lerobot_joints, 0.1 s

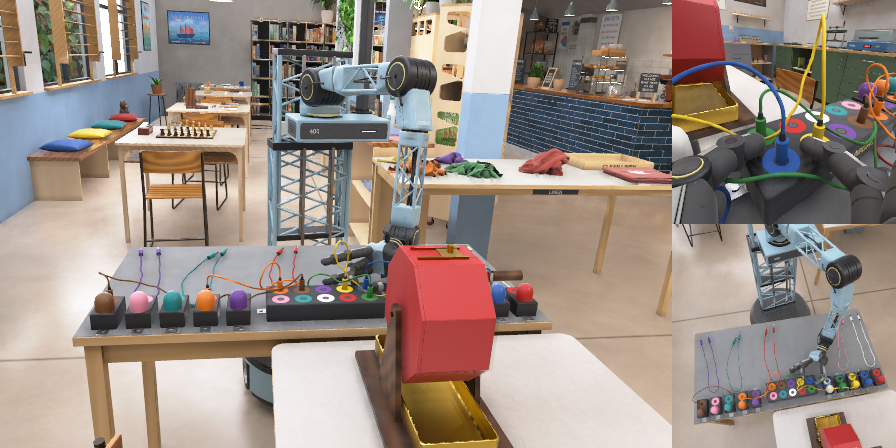R joints -15 78 -6 97 59 -74 89, 829 -88 63, 71 -69 -16, -70 -72 0, 36, tips 0 -32 171, 30 117 163, 0 27 174, -30 113 166. Torso joints 640. Base. Camera 1984 -550 614, -91 29 -31, 30 95 4
{"j1.pos": -15.3, "j2.pos": 78.3, "j3.pos": -5.9, "j4.pos": 96.9, "j5.pos": 58.7, "j6.pos": -73.5, "j7.pos": 88.7, "grip.pos": 24, "thumb_x.pos": 0.0, "thumb_y.pos": -32.0, "thumb_z.pos": 171.5, "index_x.pos": 30.3, "index_y.pos": 116.7, "index_z.pos": 163.4, "middle_x.pos": 0.0, "middle_y.pos": 27.4, "middle_z.pos": 173.8, "ring_x.pos": -30.3, "ring_y.pos": 113.2, "ring_z.pos": 166.3, "t1.pos": 640.1, "forward.pos": 0.0, "left.pos": 0.0, "turn_left.pos": 0.0}

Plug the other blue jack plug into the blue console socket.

{"j1.pos": -15.3, "j2.pos": 78.1, "j3.pos": -6.0, "j4.pos": 97.0, "j5.pos": 58.7, "j6.pos": -73.6, "j7.pos": 88.7, "grip.pos": 52, "thumb_x.pos": 0.0, "thumb_y.pos": -51.6, "thumb_z.pos": 175.5, "index_x.pos": 30.3, "index_y.pos": 123.9, "index_z.pos": 157.6, "middle_x.pos": 0.0, "middle_y.pos": 50.3, "middle_z.pos": 177.9, "ring_x.pos": -30.3, "ring_y.pos": 124.3, "ring_z.pos": 157.2, "t1.pos": 640.5, "forward.pos": 0.1, "left.pos": 0.0, "turn_left.pos": 0.0}
